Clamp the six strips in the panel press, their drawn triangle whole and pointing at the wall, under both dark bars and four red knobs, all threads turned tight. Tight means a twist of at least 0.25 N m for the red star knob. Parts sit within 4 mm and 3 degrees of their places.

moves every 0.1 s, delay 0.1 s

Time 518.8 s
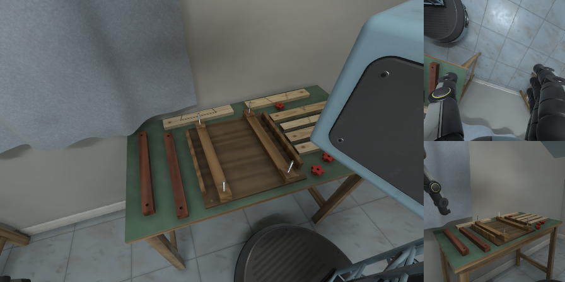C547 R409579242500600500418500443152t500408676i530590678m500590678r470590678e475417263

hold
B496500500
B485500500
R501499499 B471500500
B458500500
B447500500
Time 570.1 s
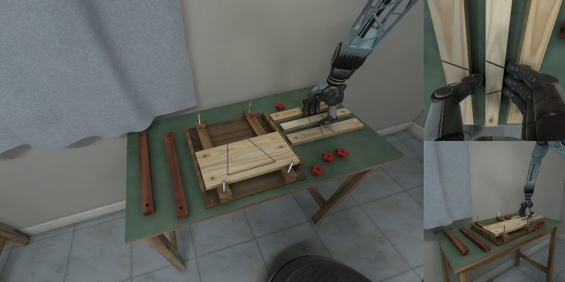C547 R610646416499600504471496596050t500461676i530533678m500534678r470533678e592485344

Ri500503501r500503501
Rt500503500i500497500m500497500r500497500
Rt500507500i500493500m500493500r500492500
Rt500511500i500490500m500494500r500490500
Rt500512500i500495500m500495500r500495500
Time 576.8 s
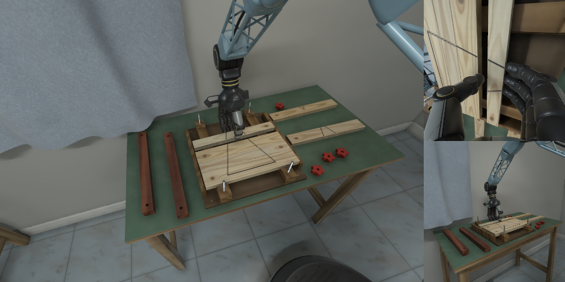C547 R516634384509595470472531591042t500466675i530531678m500531678r470531678e537493322

R503499489
R502500493
R501500496
hold
hold
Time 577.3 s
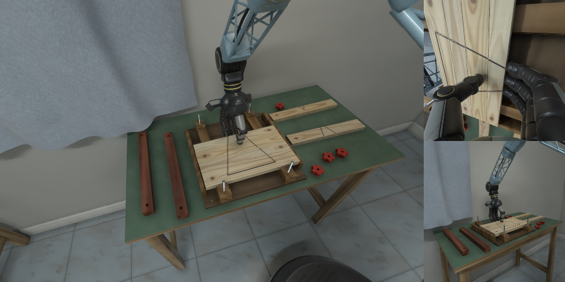C547 R517634379509595470471531591042t500466675i530532678m500532678r470532678e538489319

R500498500i500499500
R501495501
R503488502
R508482503t500497500i500501500m500502500r500502500
R522480504502500500500t500494500i500506500m500506500r500506500
R537483505504500501500t500493500i500507500m500507500r500507500
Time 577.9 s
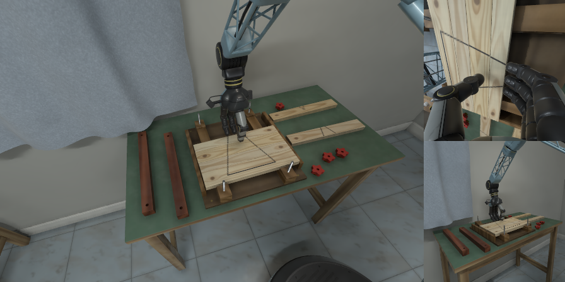C547 R518630380509595470471531591043t500466675i530532678m500532678r470532678e539487318

R552488506505500501500
R561492508506500501500
R565496508506500502500t500498501e528481500
R566498508507500502500
R565502507507500501500
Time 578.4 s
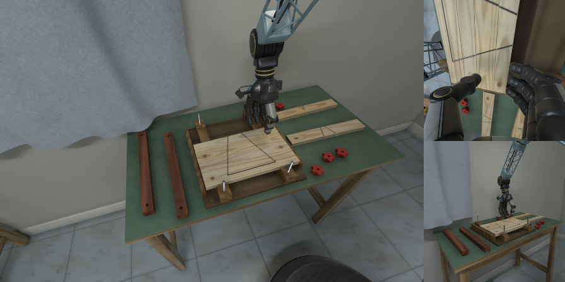C547 R545624385506598479471522593056t500460675i530539678m500539678r470539678e553475318

R565503508507500501500
R565505508506500501500
R563506508506500501500
R559508507506500501500
R556509506506500501500
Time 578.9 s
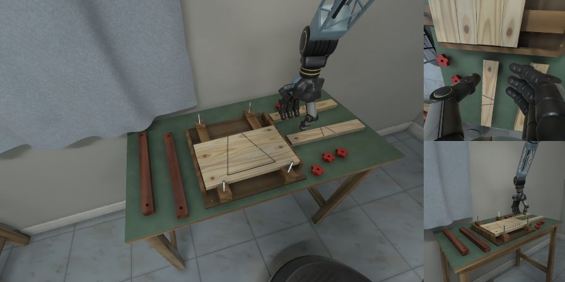C547 R579626391502600490470510595057t500459676i530539678m500539678r470539678e570470322

R553510506506500501500
R550512506506500501500
R545512505505500501500e528503511
R538512504504500500500e524504510
R525510503503500500500e519504507
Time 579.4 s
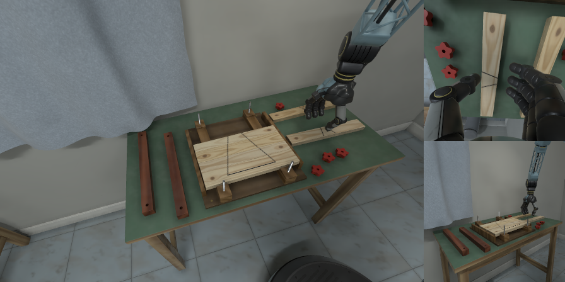C547 R606632396499600500470500595057t500459676i530539678m500539678r470539678e587470329

R514508501502500500500e512503505
R505504500
hold
hold
R500504498500502500500
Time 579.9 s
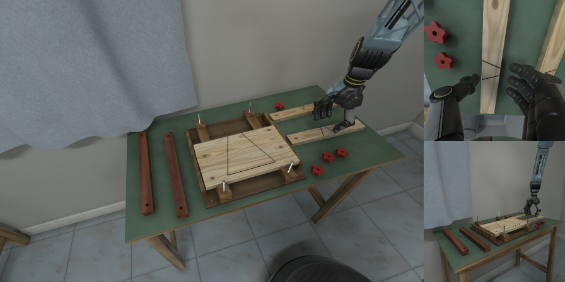C547 R613635397499600503470497595057t500459676i530539678m500539678r470539678e593471332

R500509495500503500500
R500516495500503500500
R500519496500503500500
R500520497
R500518499
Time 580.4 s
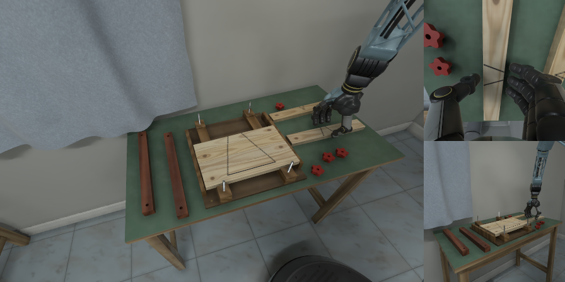C547 R613642395499600503475497597057t500459676i530539678m500539678r470539678e593474335

R500512500
R500507500
hold
Rt500504500i500497500m500497500r500497500
Rt500505500i500495500m500495500r500495500
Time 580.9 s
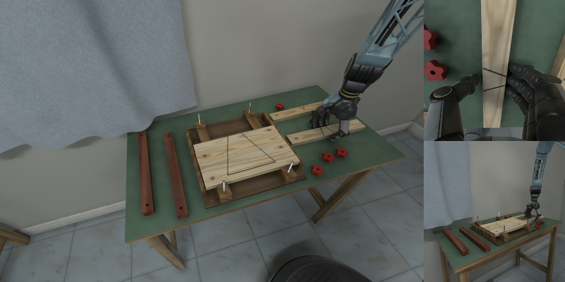C547 R613646395499600502475498597057t500459676i530539678m500539678r470539678e594477338

hold
Rt500505500i500495500m500495500r500495500
Rt500505500i500496500m500496500r500496500
Rt500505500
Rt500506500m500498500
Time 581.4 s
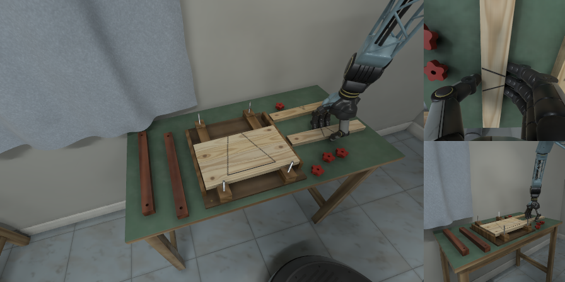C547 R613646395500600502475498597049t500461676i530533678m500533678r470533678e594478338

Rt500509498i500496499m500497499r500496499
Rt500518495i500492498m500492498r500492498
Rt500523493i500489497m500489497r500489497
Rt500520494m500490498
hold
Rt500519495
Rt500518495i500490498r500490498
Rm500491498
R500499501
R500494501t500517496i500491498r500491498
R500483500
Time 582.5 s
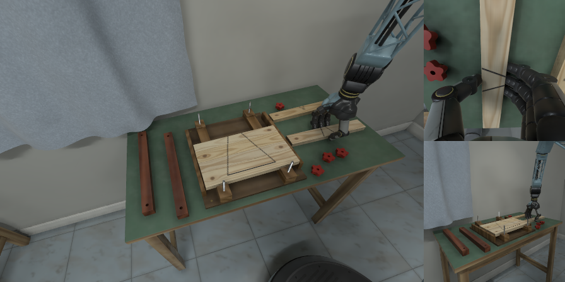C547 R613646395499600502474498597045t500464675i530531678m500531678r470531678e594477338

R500469500501500500500
R498457500
R495451500
R484456500
R470468502e477486478
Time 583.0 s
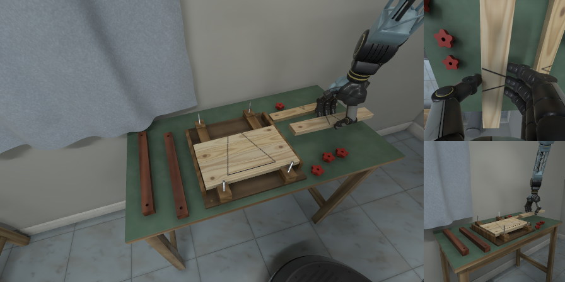C547 R612627395499600504475496597045t500463675i530531678m500531678r470531678e592467328

R455482504499499500500e470494485
R443492504
R438498504
R436500504
R437500504500499500500
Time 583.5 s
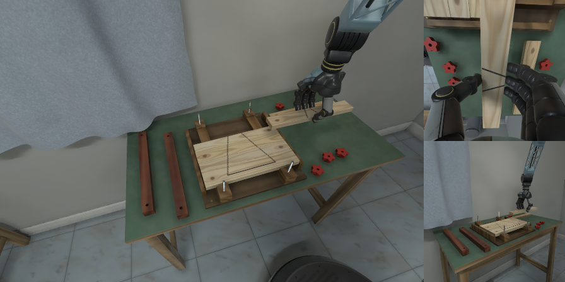C547 R585621396499600503474497596045t500463675i530531678m500531678r470531678e578463319

R437500504
R438500504
R437500504500499501500
R438499504e467511493
R438500504e466513493
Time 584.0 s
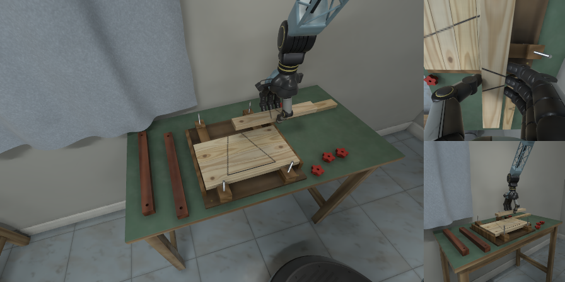C547 R552621396499600503472497596045t500463675i530531678m500531678r470531678e562467315

R440503503500499500500e470514495
R445506503
R450509503
R453513503t500516496m500492498
R461516503501499501500
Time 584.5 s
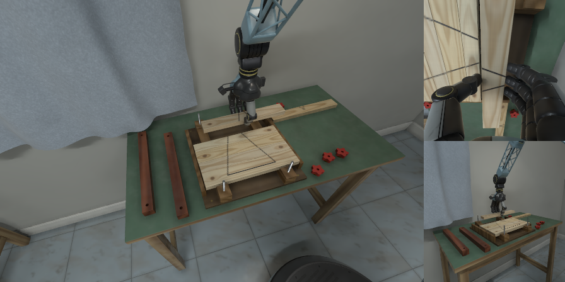C547 R522624396500600503472497596045t500463675i530531678m500531678r470531678e546476312

R472518502
R484515501
R493511501
R499507500
hold
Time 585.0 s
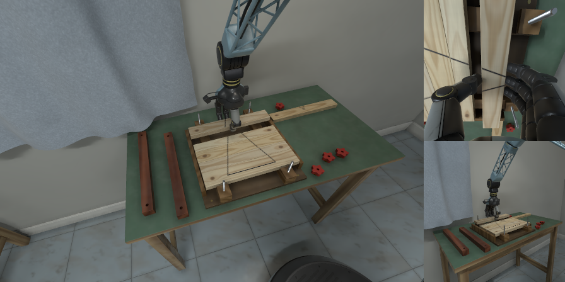C547 R511632397499600503471497596045t500463675i530531678m500531678r470531678e538484314

R501500500500500500500
hold
hold
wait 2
R501499500
hold
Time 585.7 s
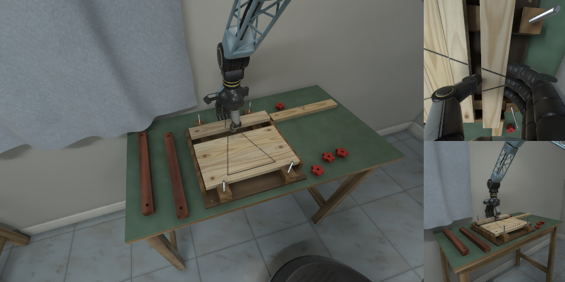C547 R512632397499600503471497596045t500463675i530531678m500531678r470531678e538484314

hold
hold
R500501500
R499503501
R499506501
R500509501
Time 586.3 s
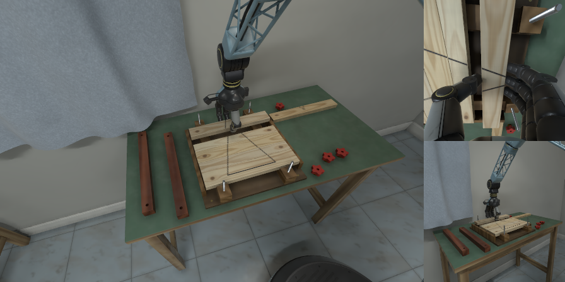C547 R512633397499600503471497596045t500463675i530531678m500531678r470531678e538484314

R500508500
R500506500t500512498i500493499m500494499r500493499
Rt500504500i500498500m500498500r500498500
Rt500499500i500501500m500501500r500501500
hold
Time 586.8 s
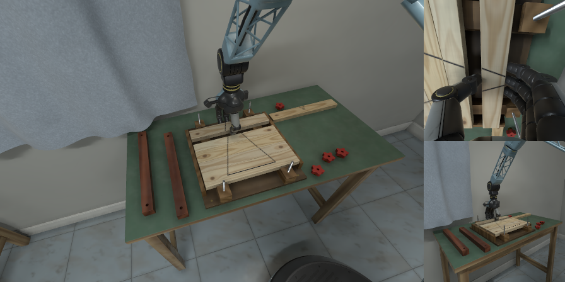C547 R512636397499600503471497596046t500462676i530532678m500532678r470532678e537487316

Ri500501500m500501500r500501500
Rt500500499i500501500m500501500r500501500
Rt500498500i500503500m500503500r500503500
Ri500502500m500502500r500502500
Rt500498500
Rt500499500i500502500m500502500r500502500
Rt500501500
R500499500497500499500t500501500i500502500m500502500r500502500
R500499501494500498500
R499498503490500498500
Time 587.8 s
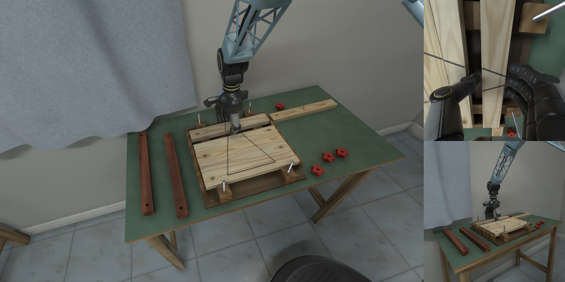C547 R512636397500600502471498596053t500460676i530537678m500537678r470537678e537487316

R499496503486500497500
R500496503485500496500
R501496501486500496500
R501498495489500498500
R503499490494500499500
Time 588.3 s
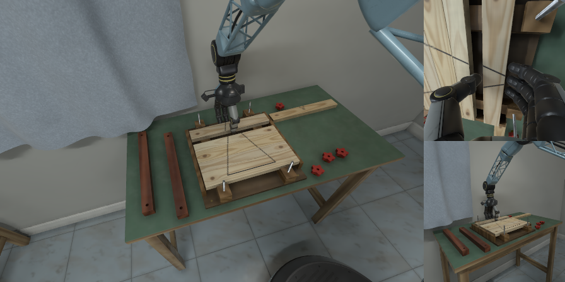C547 R511634398507598480472521594054t500460676i530537678m500537678r470537678e537496324

R504499486497500500500
R504499484e497492492
R503500487e496493492
R502500490e498495494
R502500494e500497497
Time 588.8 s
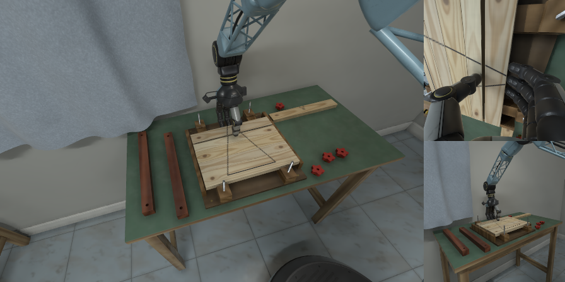C547 R513634391507596475472527592054t500460676i530537678m500537678r470537678e537495323

R501500496e500498498
Re500499499
hold
hold
hold
R500497500
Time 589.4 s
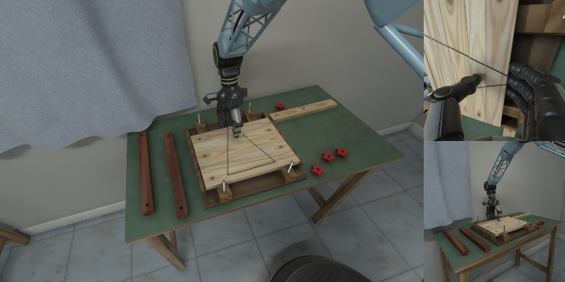C547 R514634390507596475472526592055t500460676i530538678m500538678r470538678e537494322

R501494500500501499500
R503486502500503499500
R506480504501507500500
R517476508502517501500r500498500
R529477511502527500500m500499500r500499500
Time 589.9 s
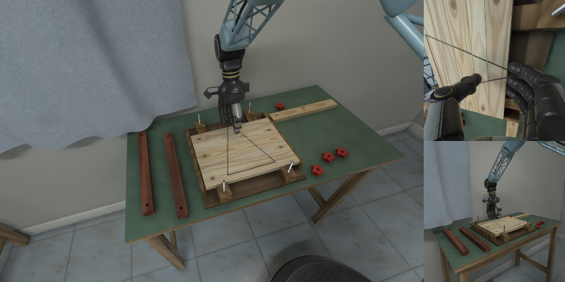C547 R516628391506597475479525594054t500460676i530538678m500538678r470538678e538491321

R539479515503536500500
R544482517504542500500
R546483518504545499500
R546485518504545498500e511487496
R545490518503544497500e506492497
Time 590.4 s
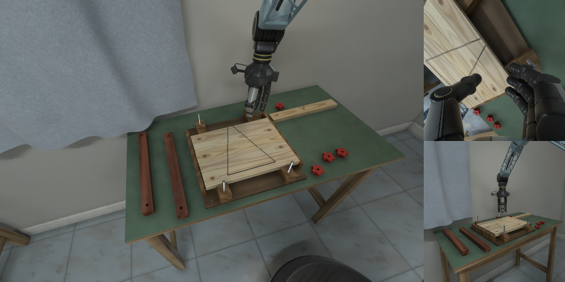C547 R536617401491598483547519586054t500460676i530538678m500537678r470537678e548481320

R544494518503544497500e503497499
R545498517502545496500
R544500517502545496500
R544501518501544495500
R544501519501544495500
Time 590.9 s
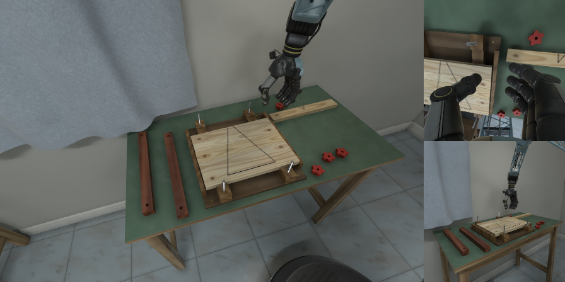C547 R559615411488599496596512524054t500460676i530538678m500537678r470537678e550480320

R543504518500544495500e490519511
R543508518499543495500e490524515
R542515518499542496500e492531520
R541522518498542496500e495535523
R540525517498541496500e499539527
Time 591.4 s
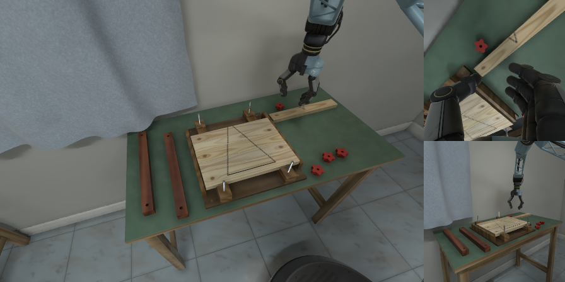C547 R581620422496600501585504447054t500460676i530538678m500537678r470537678e546491328

R540526517497540497500e504540528
R538526516498537498500e508539527
R532524513498531498500
R520518508498521499500
R511512505499511500500
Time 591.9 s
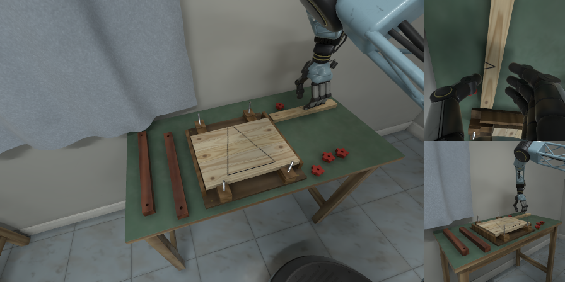C547 R600633431501600497535497407054t500460676i530538678m500537678r470537678e548511342

R504506501500504500500
hold
hold
R500499500
R500500500
R500504501
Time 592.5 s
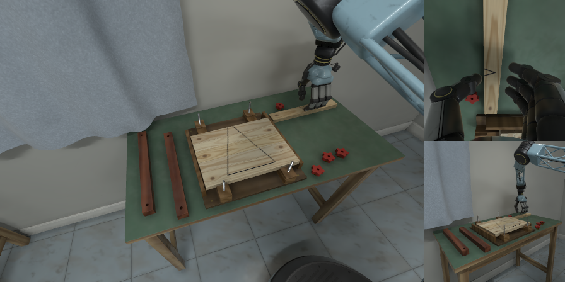C547 R601635432501600496529496404054t500460676i530538678m500537678r470537678e550515344

R499509501
R499515501
R498520501
R499520501
R500517500
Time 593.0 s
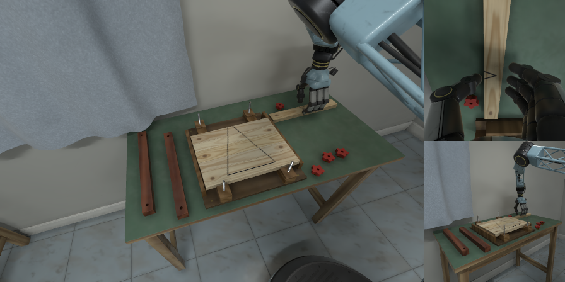C547 R601641432501600496530496405054t500460676i530538678m500537678r470537678e550518346

R500511500501500500500
R500507499
hold
R500501499
hold
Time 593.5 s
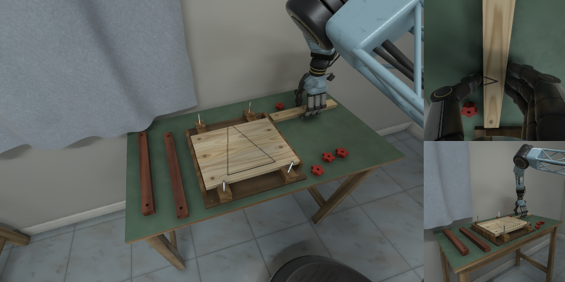C547 R601646432501600497530497405054t500460676i530538678m500537678r470537678e550520347

Rt500501500i500498500m500498500r500498500
Rt500505500i500495500m500495500r500495500
Ri500495500r500495500
Ri500494500m500495500r500495500
Rt500505500i500495500m500495500r500495500
hold
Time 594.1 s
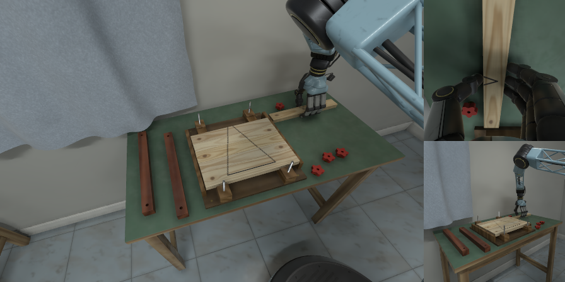C547 R601646432501600497530497405045t500464676i530532678m500532678r470532678e550520347

R500501500i500498499m500499499r500498499
Rt500512497i500494498m500495498r500494498
Rt500520494i500490497m500491497r500490497
Rt500521493
Rt500520494i500489498m500490498r500490498
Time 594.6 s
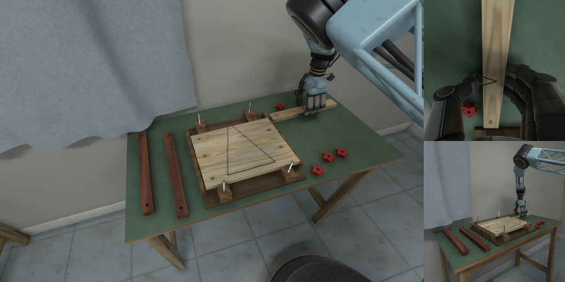C547 R601647432501600497530497405041t500466675i530530678m500530677r470530678e550520347

hold
Rt500518495
R500500500i500490497
R500495500t500517495m500491498
R500487499e497496497
R500472500t500516496i500491498r500491498
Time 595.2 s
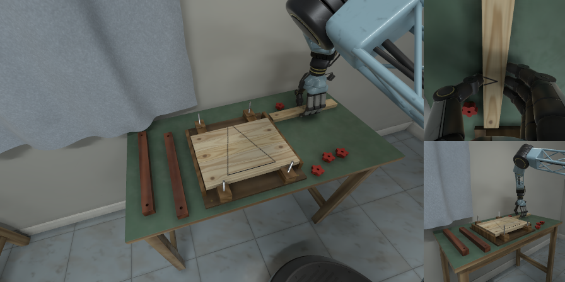C547 R601645432501600497529497404041t500466675i530530678m500530678r470530678e550520347

R500457500
R500443500
R499439500500499500500m500492498e498469485
R494443498499494500500
R485453496499486500500
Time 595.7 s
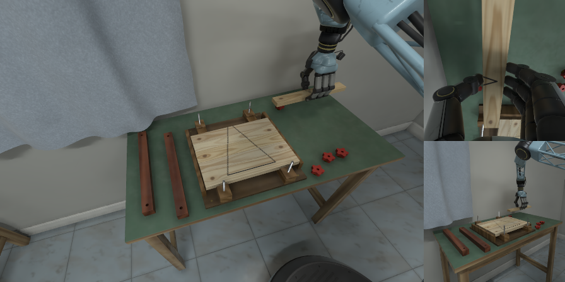C547 R600620432501600497531497405041t500466675i530530678m500530678r470530678e549508341

R473470493500474500500
R462485490500464499500
R455496487499457499500e485482477
R453498487499455500500e486483478
R453499487500455500500
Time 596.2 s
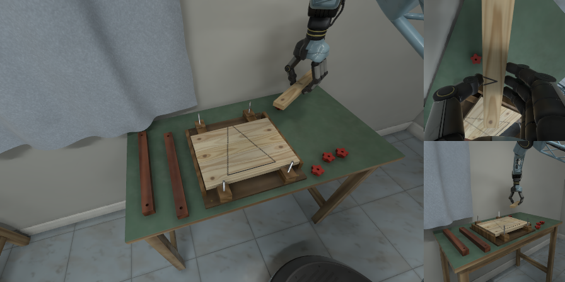C547 R583609426503600498579496438041t500466675i530530678m500530678r470530678e545495330

R453499487500455500500
R453500486500454500500
R453499486500454500500
R453499486500454500500
R453499486500455500500e498486483
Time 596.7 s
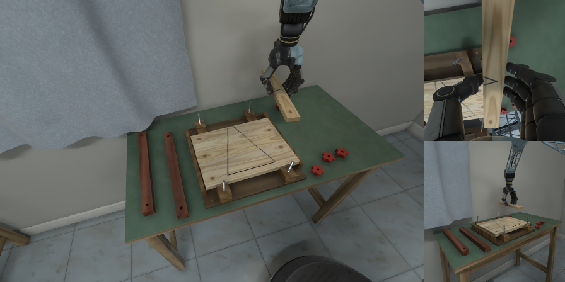C547 R559609418504600501598496518041t500466675i530530678m500530678r470530678e542485319

R454499486499455500500e499488485
R454499486499455501500e501488487
R453499486500454501500
R453499486500454501500
R453499486500454500500
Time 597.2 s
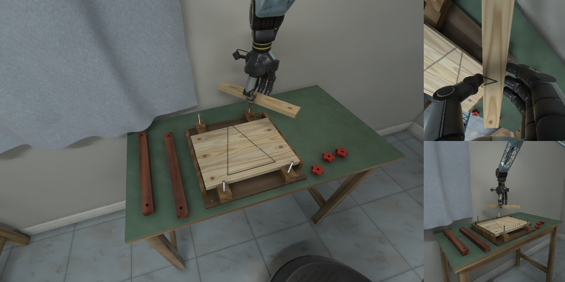C547 R535609410502600503552497585041t500466675i530530678m500530678r470530678e542478311

R455500487500455500500
R457503487500458500500
R463508489500463501500
R473522493500474501500
R485534496500486501500
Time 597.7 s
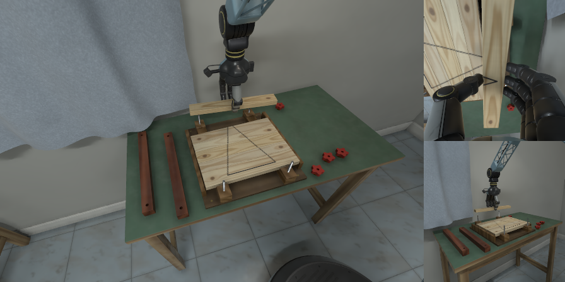C547 R513612402500600504479496598041t500466675i530530678m500530678r470530678e543476309

R494540498500495500500e490520513
R499536499500499500500e491519512
R501525500e494513509
R501515500500500501500e498507506
R501505500
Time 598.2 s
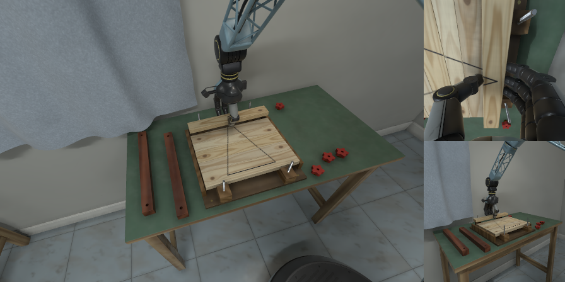C547 R510629401500600503471497596041t500466675i530530678m500530678r470530678e539485315

hold
hold
hold
R500500501498500499500
R499501502494500498500
R499502503489500497500
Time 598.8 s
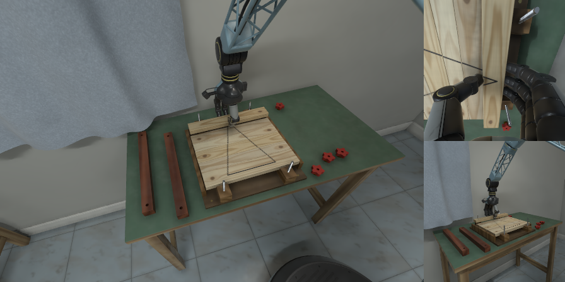C547 R510630401499600502471498596041t500466675i530530678m500530678r470530678e539486316

R498502505486500497500
R499503505485500497500
R498504505486500497500
R499504503489500497500
R499505501493500498500
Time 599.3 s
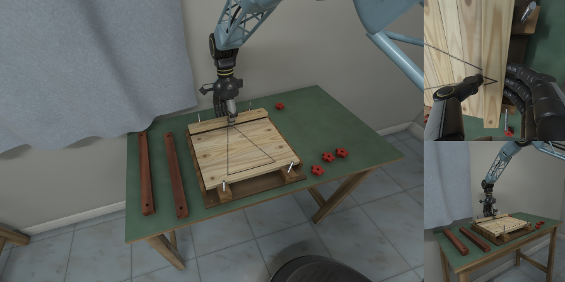C547 R510632403506598480472521594041t500466675i530530678m500530678r470530678e538499327

R500506501t500515496
R501506500
R500504500
R500503500t500511497i500494498m500494499r500494498
Rt500504499i500498499m500498499r500498499
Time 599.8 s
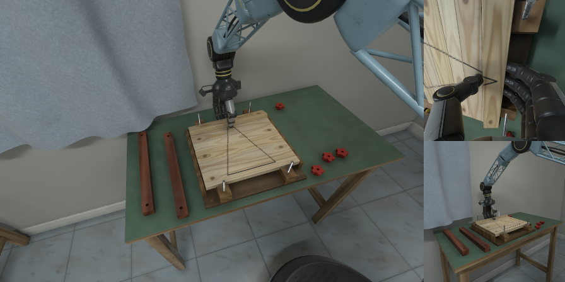C547 R509635403508596474472528592041t500466675i530530678m500530678r470530678e537504330

Rt500499500i500501500m500501500r500501500
hold
Rt500499500i500501500m500501500r500501500
Rt500499500i500501500m500501500r500501500
Rt500498500i500503500m500503500r500503500
